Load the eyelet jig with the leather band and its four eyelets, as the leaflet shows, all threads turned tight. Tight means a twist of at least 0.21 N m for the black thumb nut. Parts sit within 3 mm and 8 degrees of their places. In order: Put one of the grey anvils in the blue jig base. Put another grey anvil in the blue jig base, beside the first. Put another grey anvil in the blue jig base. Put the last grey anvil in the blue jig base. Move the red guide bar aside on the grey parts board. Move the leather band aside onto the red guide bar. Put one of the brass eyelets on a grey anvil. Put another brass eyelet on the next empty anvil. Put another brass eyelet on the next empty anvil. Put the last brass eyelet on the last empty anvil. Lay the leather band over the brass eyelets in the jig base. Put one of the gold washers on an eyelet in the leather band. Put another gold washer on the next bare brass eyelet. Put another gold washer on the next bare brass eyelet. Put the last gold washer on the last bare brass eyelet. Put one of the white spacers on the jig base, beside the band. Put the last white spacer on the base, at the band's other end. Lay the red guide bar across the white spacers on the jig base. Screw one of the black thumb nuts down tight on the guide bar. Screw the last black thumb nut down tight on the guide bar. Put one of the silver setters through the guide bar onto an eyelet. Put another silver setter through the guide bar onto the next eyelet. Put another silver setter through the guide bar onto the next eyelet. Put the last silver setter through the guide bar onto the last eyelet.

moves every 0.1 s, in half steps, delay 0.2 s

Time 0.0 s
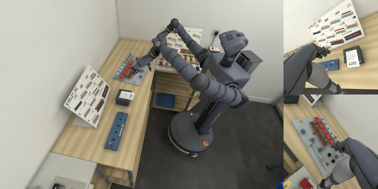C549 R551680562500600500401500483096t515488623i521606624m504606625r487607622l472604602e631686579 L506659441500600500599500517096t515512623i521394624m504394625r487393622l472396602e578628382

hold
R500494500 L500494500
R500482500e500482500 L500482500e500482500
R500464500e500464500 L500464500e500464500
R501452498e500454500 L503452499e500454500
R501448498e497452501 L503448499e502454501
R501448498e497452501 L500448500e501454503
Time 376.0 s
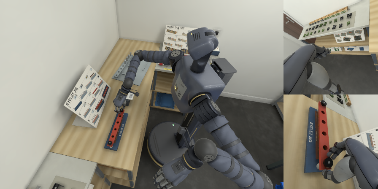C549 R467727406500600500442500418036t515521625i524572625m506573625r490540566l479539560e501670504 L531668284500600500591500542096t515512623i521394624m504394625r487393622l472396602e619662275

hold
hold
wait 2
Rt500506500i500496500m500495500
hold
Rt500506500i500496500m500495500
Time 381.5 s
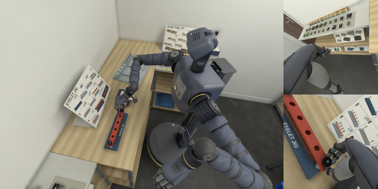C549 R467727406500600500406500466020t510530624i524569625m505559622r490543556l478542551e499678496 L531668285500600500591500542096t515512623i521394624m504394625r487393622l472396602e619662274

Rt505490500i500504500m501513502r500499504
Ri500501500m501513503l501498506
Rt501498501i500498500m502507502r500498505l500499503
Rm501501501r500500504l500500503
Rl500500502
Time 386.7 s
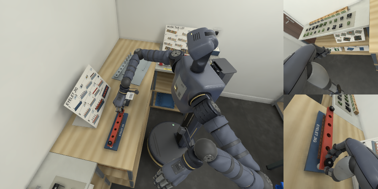C549 R467727406500600500445500417018t513530624i525563625m506564625r490541558l478541553e500669504 L531668284500600500591500542096t515512623i521394624m504394625r487393622l472396602e619662274

R499500502500538500500t508533486
R498498503500530500500t511532486r499501499
hold
hold
R498498503502502501500t514533486m498481491r500501500
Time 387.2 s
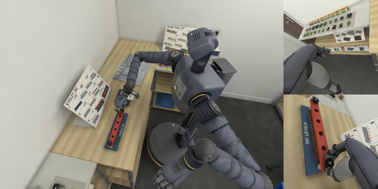C549 R468727405500600499425499434018t509531623i525562625m507565625r490542556l478542551e500673502 L531668284500600500591500542096t515512623i521394624m504394625r487393622l472396602e619662274

hold
Rt515533486
R498498503501506498500t515533485i495483493
R499498502500520500500e496502492
R499498502500528500500
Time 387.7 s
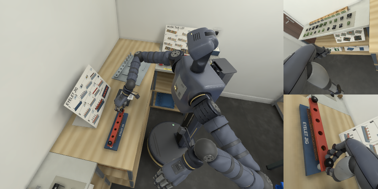C549 R468727406500600500423500437017t510531623i525563625m504563625r490543556l478542551e500673502 L531668284500600500591500542096t515512623i521394624m504394625r487393622l472396602e619662274

R498498503500520500500t516532485i496481492m502483492
Rm501487494
hold
hold
R503498495500512500500i495478491
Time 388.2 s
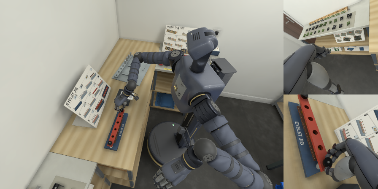C549 R467727406500600499416499446016t513531624i525565626m505561624r490543556l478542551e500674500 L531668285500600500591500542096t515512623i521394624m504394625r487393622l472396602e619662274

R503498495500522500500
R504498493500516500500i495477490m501491496
hold
hold
Rt515532485i494477490
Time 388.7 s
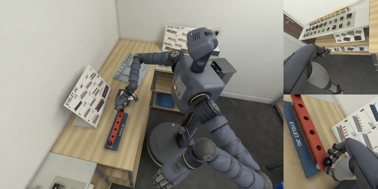C549 R467727407499600500411499455015t512532623i527564625m505559623r490543556l478542551e499676499 L531668285500600500591500542096t515512623i521394624m504394625r487393622l472396602e619662274

R504498493
R504498493501510498500
R504498493501520498500t516533485i493476490
R504498493500518500500
hold
Rt517533484i497477491m500494498
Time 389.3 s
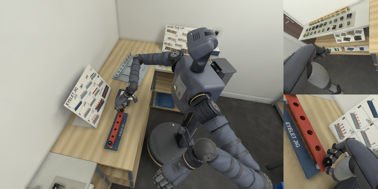C549 R467727407500600501407500464014t513532624i523565625m506557623r490543556l478542551e499677497 L531668284500600500591500542096t515512623i521394624m504394625r487393622l472396602e619662274

hold
Rt513529488i499480493m500496499
Rt506512497i500491498m500498499
Rt500499500i499500500m500500499
Rt500498500i499502500m500502500
Rt501497500i499503500m500503500
Rt502497500i500504500m500504500
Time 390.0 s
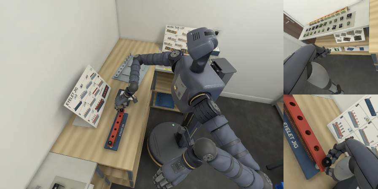C549 R467727407499600500406500465019t511529624i522567626m506558623r490543556l478542551e499677496 L531668285500600500591500542096t515512623i521394624m504394625r487393622l472396602e619662274

Rt503491500i500508500m500511501r500499504l501498502
Rt503491500i501505500m501513501l500499503
Rt502495500i501501499m501513501r500498507l501498506
Ri501499500m501505501l500500504
Ri501499500m500500501r500501503l500500502
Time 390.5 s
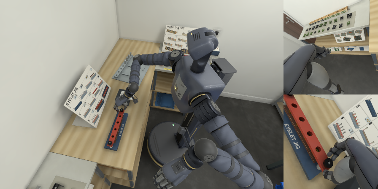C549 R467726406500600500406500465038t515520624i523573625m506574625r490541562l478540556e498677496 L531668284500600500591500542096t515512623i521394624m504394625r487393622l472396602e619662274

Rt500501500r500500502l500500502
Rr500500502
Rr500499502
Rl500500501
hold
R500500500500488500500
R500500500500474500500
